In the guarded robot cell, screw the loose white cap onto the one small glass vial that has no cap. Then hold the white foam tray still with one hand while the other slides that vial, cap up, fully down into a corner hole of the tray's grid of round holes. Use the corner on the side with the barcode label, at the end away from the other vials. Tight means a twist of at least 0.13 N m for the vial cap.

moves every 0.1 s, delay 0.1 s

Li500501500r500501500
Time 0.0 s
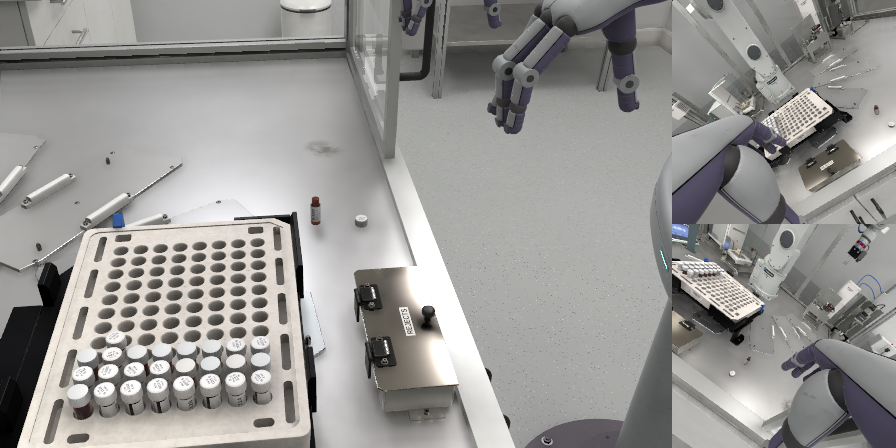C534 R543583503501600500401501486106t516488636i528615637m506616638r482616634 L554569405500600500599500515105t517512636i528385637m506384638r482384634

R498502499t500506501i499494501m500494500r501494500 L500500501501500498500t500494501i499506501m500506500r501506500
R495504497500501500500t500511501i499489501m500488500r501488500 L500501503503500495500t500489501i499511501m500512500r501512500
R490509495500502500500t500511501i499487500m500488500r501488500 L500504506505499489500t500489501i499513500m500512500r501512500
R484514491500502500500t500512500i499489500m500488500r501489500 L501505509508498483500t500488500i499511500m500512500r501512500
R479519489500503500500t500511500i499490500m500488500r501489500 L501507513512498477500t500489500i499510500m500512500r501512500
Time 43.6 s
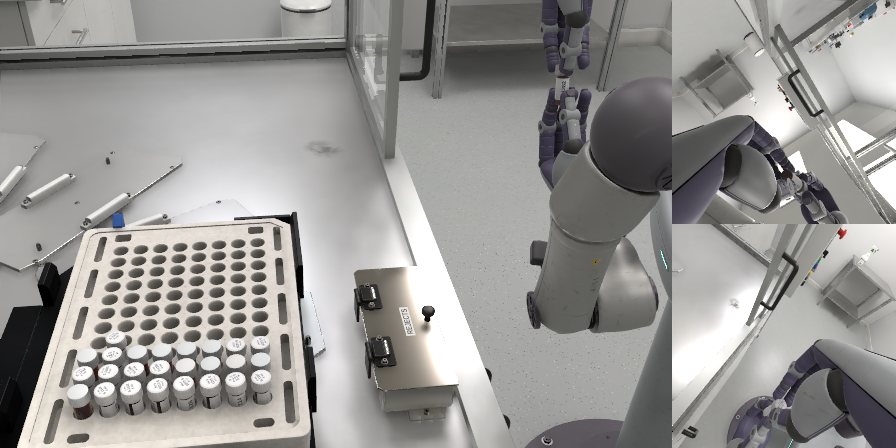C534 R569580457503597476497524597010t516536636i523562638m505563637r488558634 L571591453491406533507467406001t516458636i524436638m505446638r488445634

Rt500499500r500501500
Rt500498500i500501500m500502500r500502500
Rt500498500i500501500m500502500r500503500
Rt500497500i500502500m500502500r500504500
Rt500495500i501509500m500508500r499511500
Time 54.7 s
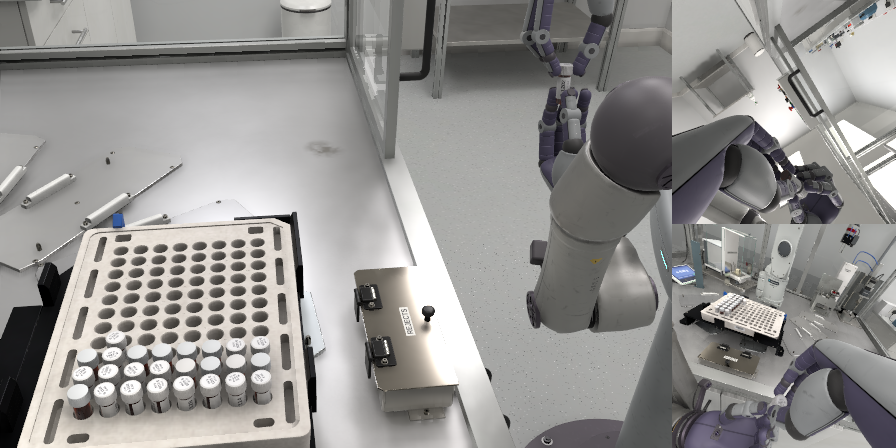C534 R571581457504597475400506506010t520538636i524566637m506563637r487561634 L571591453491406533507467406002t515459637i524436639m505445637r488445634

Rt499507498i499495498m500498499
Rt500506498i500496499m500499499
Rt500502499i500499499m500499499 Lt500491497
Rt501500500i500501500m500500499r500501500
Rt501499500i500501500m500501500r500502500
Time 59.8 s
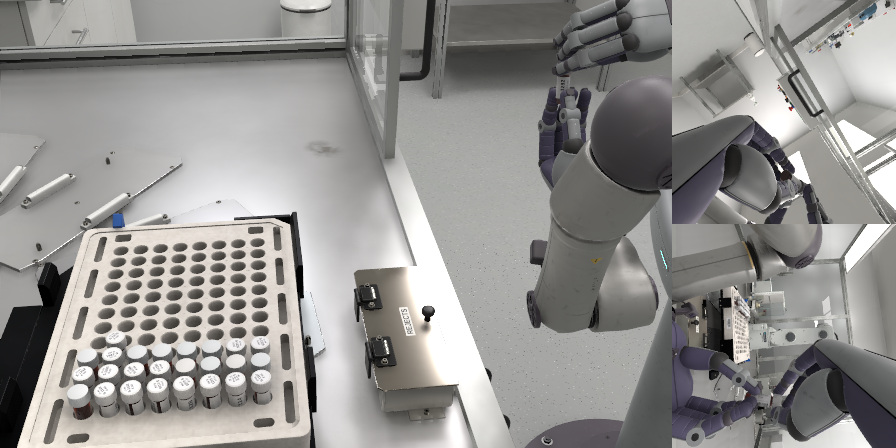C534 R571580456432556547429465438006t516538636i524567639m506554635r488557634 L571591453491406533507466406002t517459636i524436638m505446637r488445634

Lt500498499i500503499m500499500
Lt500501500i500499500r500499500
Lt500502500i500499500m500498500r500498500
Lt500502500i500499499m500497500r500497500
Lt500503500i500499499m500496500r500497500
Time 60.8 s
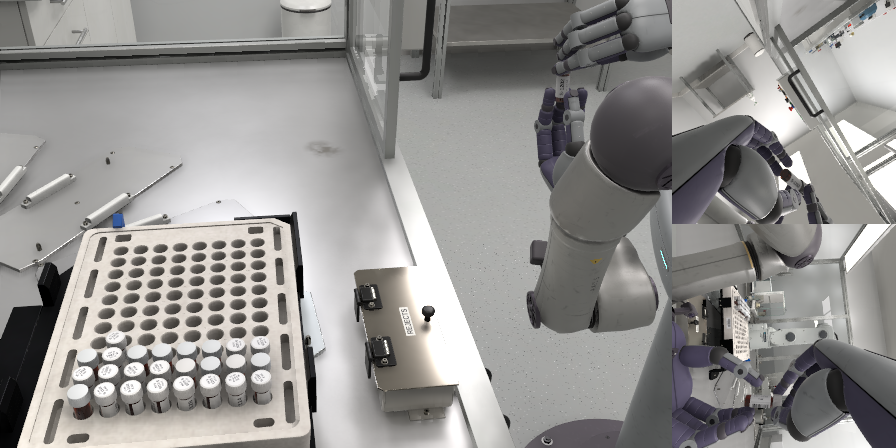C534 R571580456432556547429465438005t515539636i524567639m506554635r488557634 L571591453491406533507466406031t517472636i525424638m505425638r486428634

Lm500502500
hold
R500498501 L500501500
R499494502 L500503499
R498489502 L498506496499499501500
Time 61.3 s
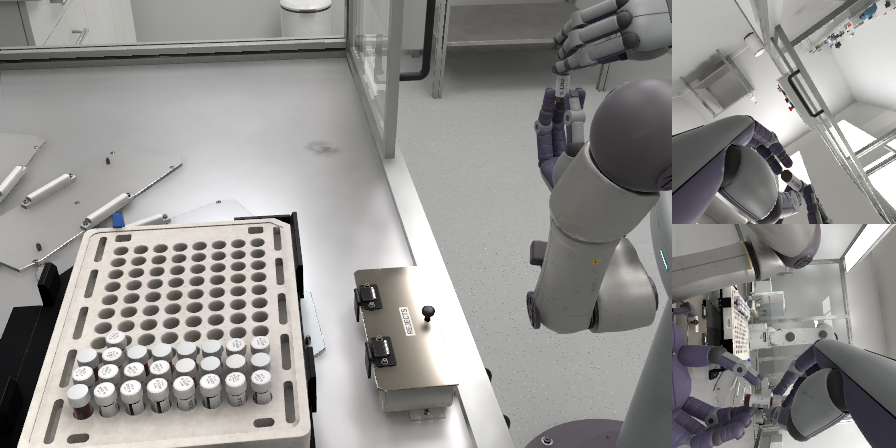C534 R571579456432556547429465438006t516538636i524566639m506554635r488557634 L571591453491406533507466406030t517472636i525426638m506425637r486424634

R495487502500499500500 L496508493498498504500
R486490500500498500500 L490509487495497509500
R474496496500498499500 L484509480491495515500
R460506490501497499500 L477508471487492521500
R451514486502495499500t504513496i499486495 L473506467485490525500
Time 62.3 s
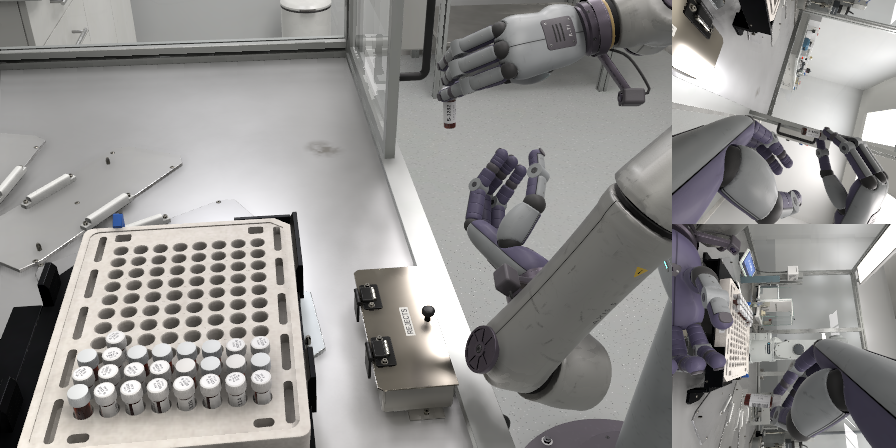C534 R532585446427555541437470428006t516538636i524566639m505554635r488556634 L552600427534439571558454433030t517472636i525426638m506425637r486424634

R443522482504495502500 L473503465482491527500
R442522482505494502500 L473503466481491527500
R443522482505494503500 L474502467481492527500
R443522482505495504500 L474503467481492526500
R444522482505495504500 L475503467480492526500
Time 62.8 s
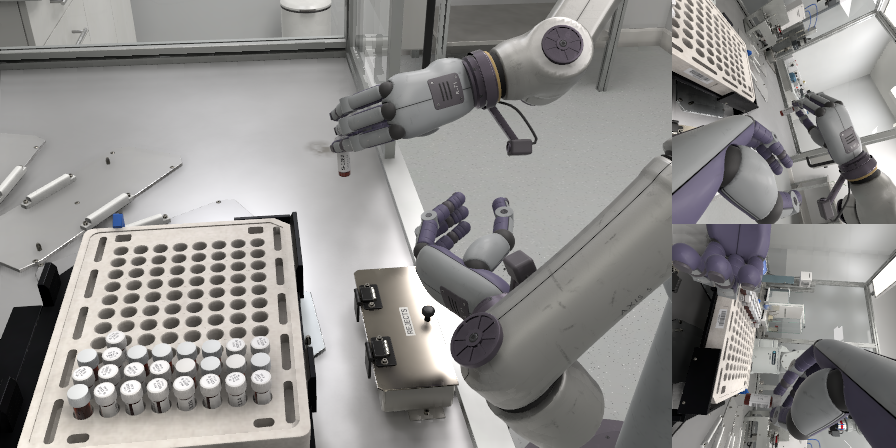C534 R504596438423550539444475421005t516538637i524566638m505553635r488556634 L538603411541483590585471455030t517472636i525426638m505425637r486424634

R449523483505495503500 L476503467479493526500
R458523486505496503500 L476503467479493525500
R472521490503497503500 L476503468478493524500
R483518494502498502500 L476503469477493524500
R492513496 L477503470476494523500
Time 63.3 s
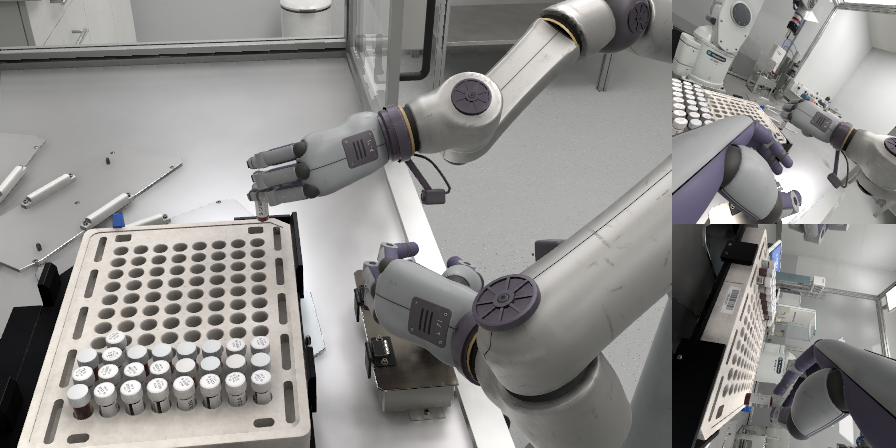C534 R478609430418543538450479416005t516538637i524566638m505553635r488556634 L523608391521542588597505475030t517472636i525426638m506425637r486424634

R498509498 L477504470475494523500
L478505471475494522500
R500501500 L477505471474493521500
L477506472474493520500
L478508474475494518500
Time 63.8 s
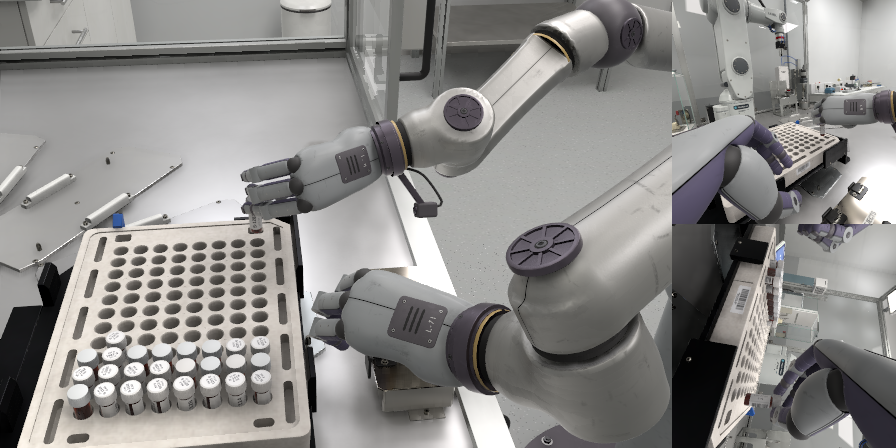C534 R477612429417542538451480415005t516538637i524566638m506553635r488556634 L508612373486580558591533476030t517472636i525426638m505425637r486424634

L481513479480495514500
L484517486486496510500
L487520492492498506500
L491519496
L494515498499500500500
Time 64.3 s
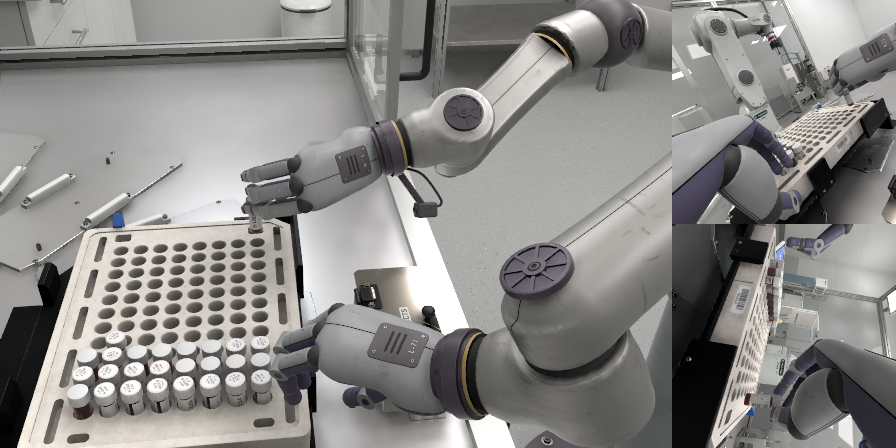C534 R477612429417542538451480415005t516538637i524566638m506553635r488556634 L499620363466588533585544471030t517472636i525426638m505425637r486424634

L496510500
hold
Rt505515495i499484494
hold
L500500500
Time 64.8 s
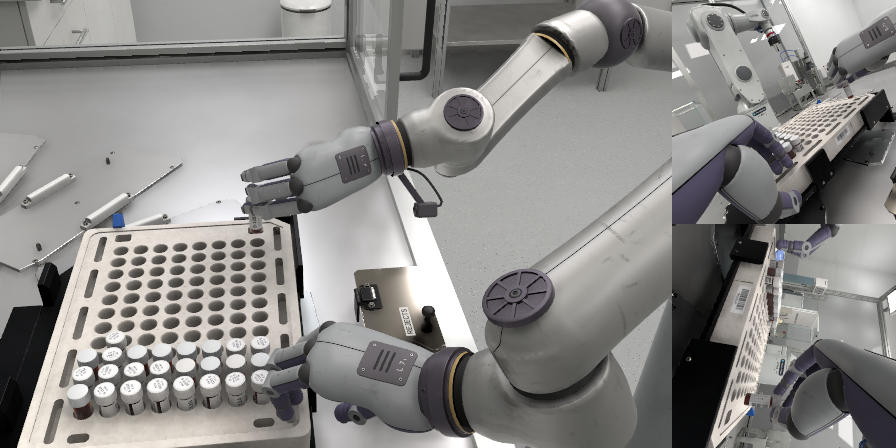C534 R477612429417542538451480415006t516538637i524566638m505553635r488556634 L497624363466588533585543471030t517472636i525426638m506425637r486424634

hold
L500503500
L500506500
L500507500
L500506500
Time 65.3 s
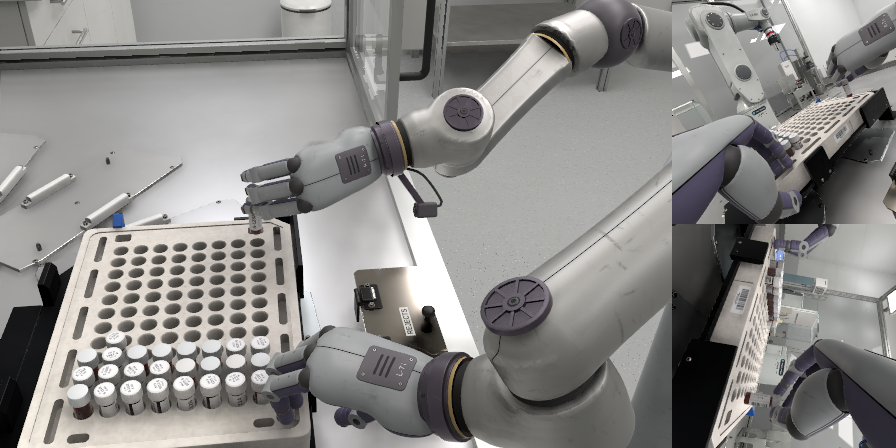C534 R477612429417542538451480415006t517538637i524566638m506553635r488556634 L497625363466588532585543471030t517472636i525426638m506425637r486424634

L500505500
Lr500501499
L500502500
hold
Lr500502500
Lr500502500
hold
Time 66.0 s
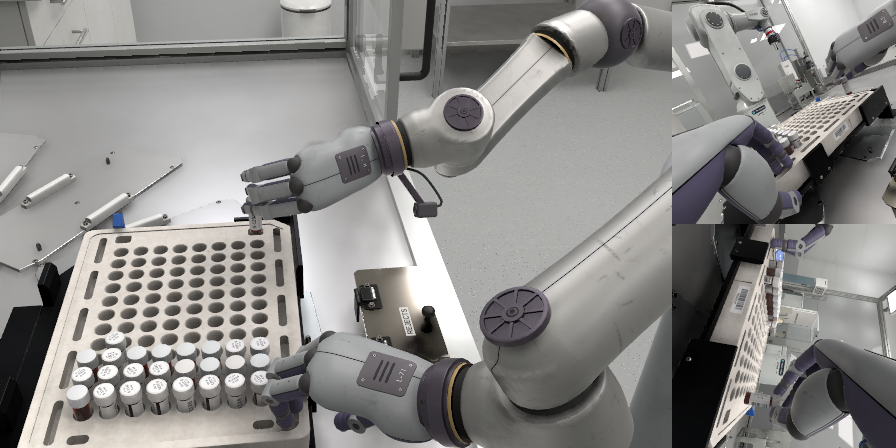C534 R477612429417542538451480415006t517538637i524566638m506553635r488556634 L497627363466588532585543471030t517472636i525426638m505425637r486424634

Lr500502500
Lr500503500
R500502499
R500503499499500501500 L500502500
R500505500
R500506500
R500506500499500501500
R500505500
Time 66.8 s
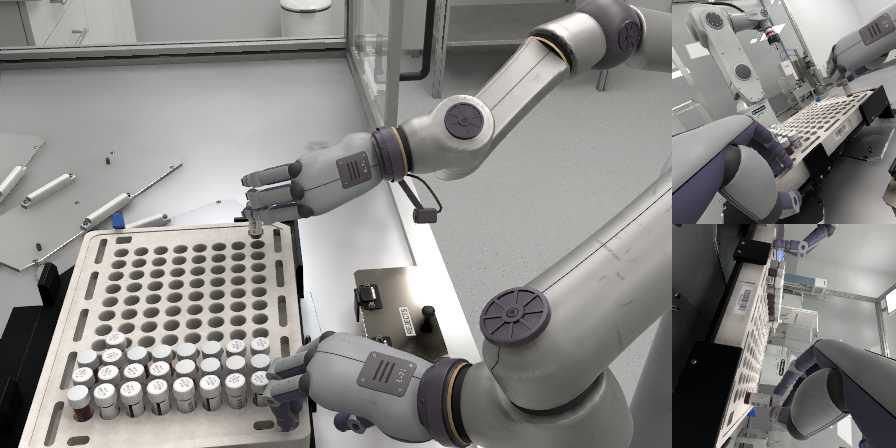C534 R477614429417542537451479415006t517538637i524566638m505553635r488556634 L497627363466588532585544471030t517472636i525426638m505425637r486425634

R500505500
R500505499 L500503500
R500506500
R500506500 L500502500r500502499
R500505500
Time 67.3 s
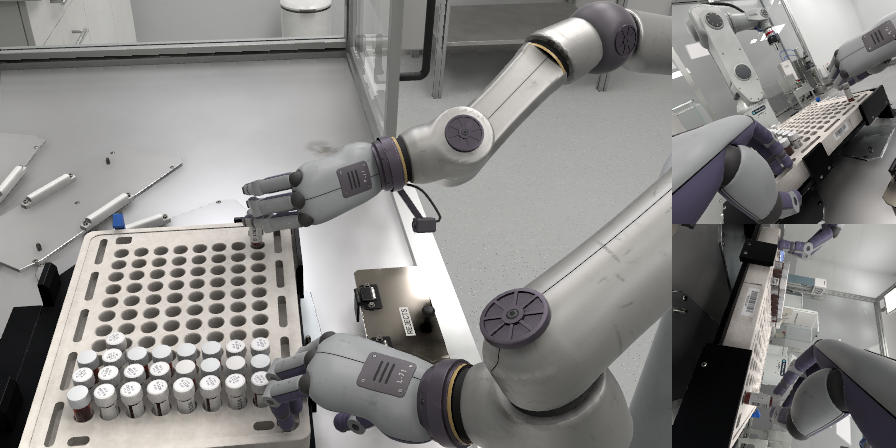C534 R477617429417541537451477416006t517538637i524566638m506553635r488556634 L497627363466588532585544471030t517472636i525426638m505425637r486425634

R500505500 L500502501
R500505500
R500505500
R500505500 L501502500
R500505500
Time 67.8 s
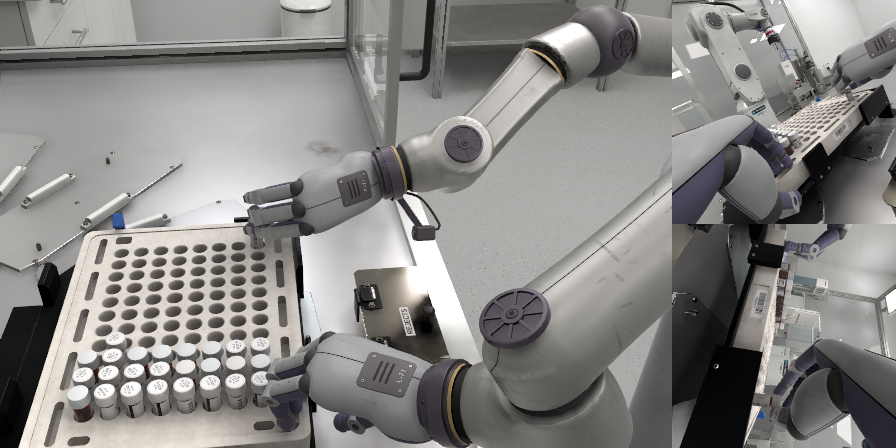C534 R477619429417541537451477416006t517538637i524566638m505553635r488556634 L497627363466588532585544471030t517472636i525426638m505425637r486425633

R500505500 Lr500503500
R500505500
R500506500
R500507500
R500500500
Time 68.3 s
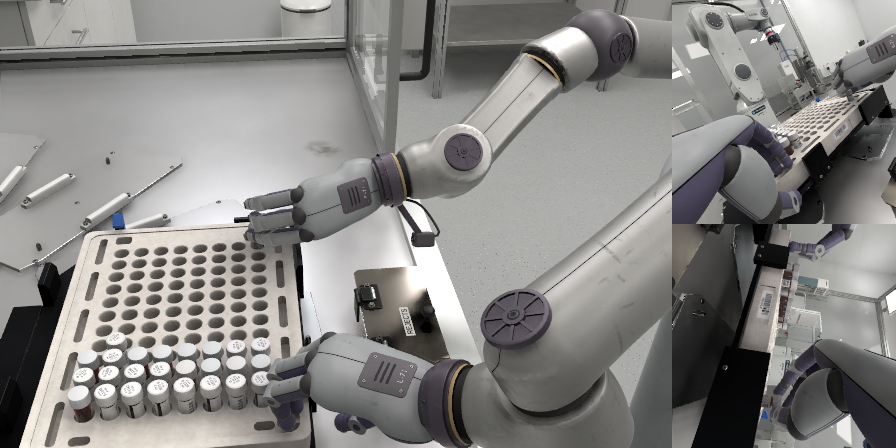C534 R477622429417541537451477416005t516538637i524566638m506553635r488556634 L497627363466588532585544471030t517472636i525426638m505425637r486424634

hold
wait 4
Rt504512497i499487496
Rt501505499i500495499
Rt500499500i500501500
Rt500499500m500502500r500502500 Lr500502500
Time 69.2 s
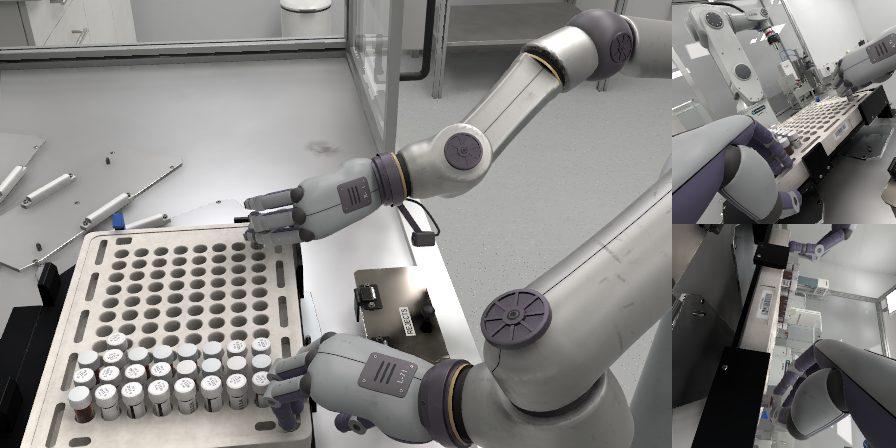C534 R477622429417541537451477416006t516537637i524567639m506553635r488556634 L497627363466588532585544471030t517472636i525426638m506425637r486425634

Rt501498499i500501499m500503500r500503500
Rt501498499i500502499m500504500r500504500
Rt501495500i500505500m500507501r499506500
Rt500490501i501510500m500517502r499514500
Rt500493501i501507500m500517502r499512500 Lr500501500
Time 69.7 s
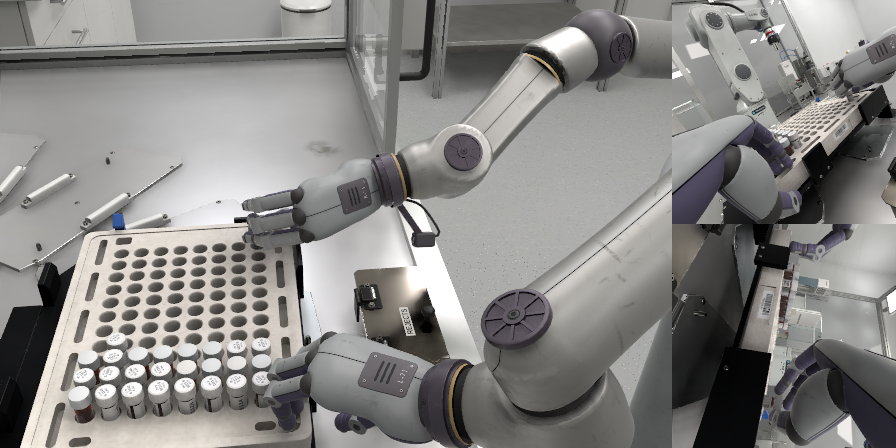C534 R477622429417541537451477416016t517533636i524571638m505559636r487561634 L497627363466588532585544471030t517472636i525426638m506425637r486425634

Rt500496500i500503500m500513501r499508499
Ri500499500r499507500
hold
hold
R500498500m500501501
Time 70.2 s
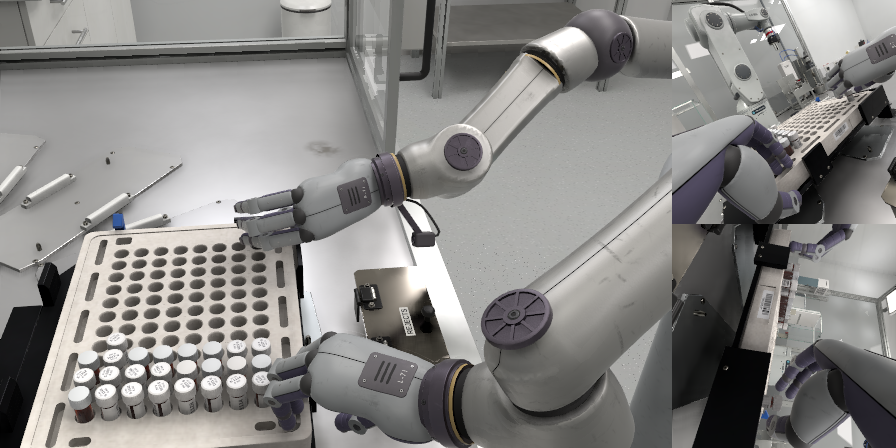C534 R477622429417541537451477416031t517527637i525576638m506575637r486576634 L497627363466588532585544471030t517472636i525426638m505425637r486425634

R500495500
R500490500 L499501500
R501486500 L499498500
R506482502 L500492500
R512479505 L502486500
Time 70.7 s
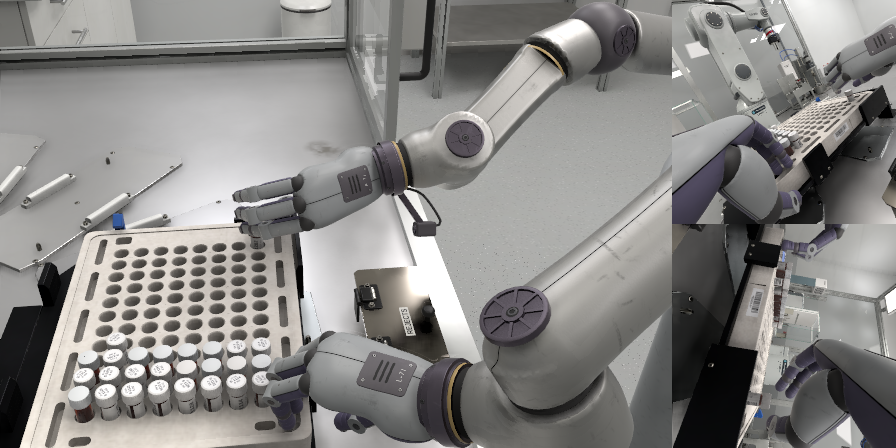C534 R478617429417541537451477416032t517527637i525576638m505576638r486576634 L497626363466588532585543471030t517472636i525426638m506425637r486426634

R520478508500501500500 L507482499r500499500
R526478510 L512480498
R530476512 L520477496
R531477514 L528476495
R530479513 L533476494
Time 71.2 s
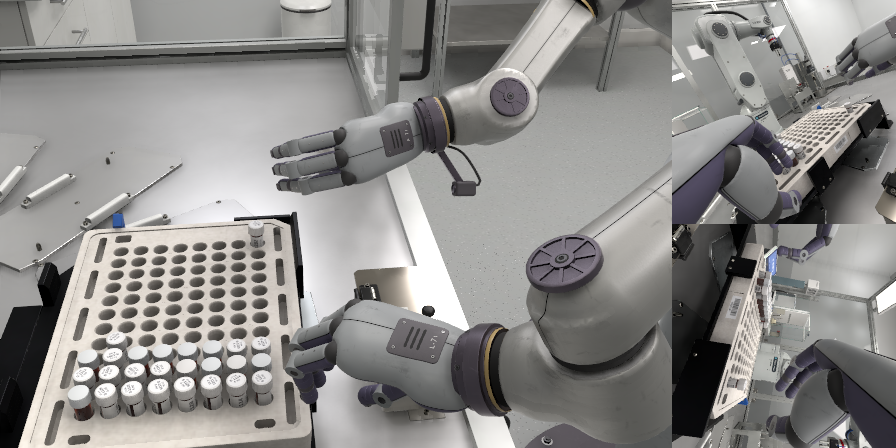C534 R491604434417541537451477416032t517527637i525576638m506576638r486576634 L504616361466588532585543471030t517472636i525426638m505425637r486425634

R525482511 L533477493500500500500
R519486508 L531478494
R512492505500500499500 L527482495
R506497502 L520487496
R502499500500500500500 L512492497
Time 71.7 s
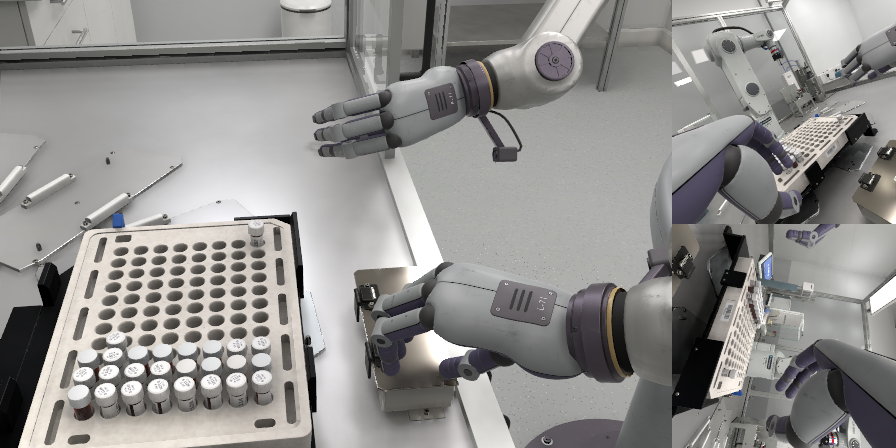C534 R501597439417541537451477416032t517527637i525576638m506576638r486576634 L521604358466588532585544471030t517472636i525426638m506425637r486425634

R499500500 L505496499
hold
L500500500
hold
hold
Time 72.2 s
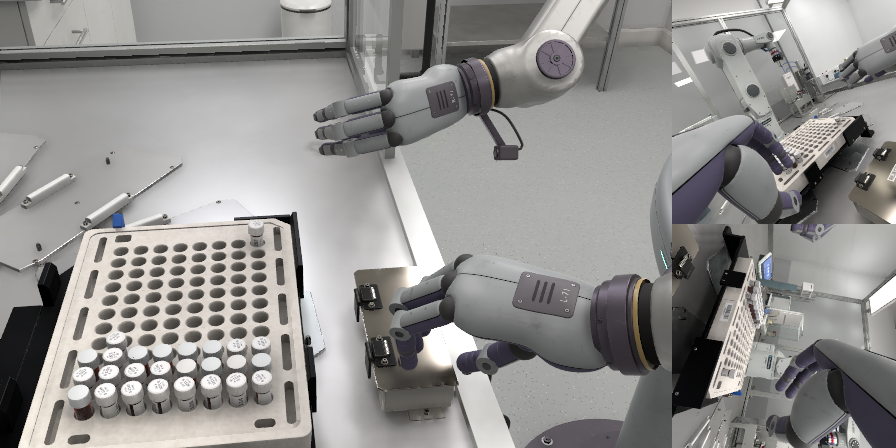C534 R501597439417541537451477416032t517527637i525576638m505576638r486576634 L523603358466588532585543471030t517472636i525426638m506425637r486425634

hold
hold
hold
hold
hold
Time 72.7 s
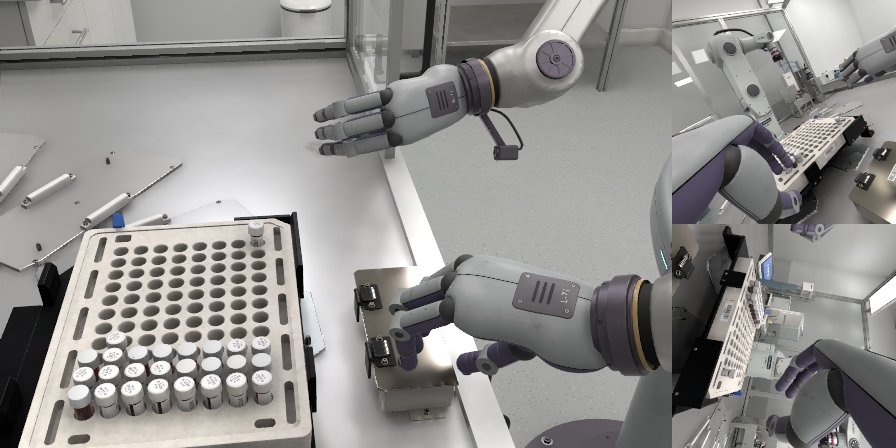C534 R501597439417541537451477416032t517527637i525576638m506576638r486576634 L523603358466588532585543471030t517472636i525426638m506425637r486425634

done
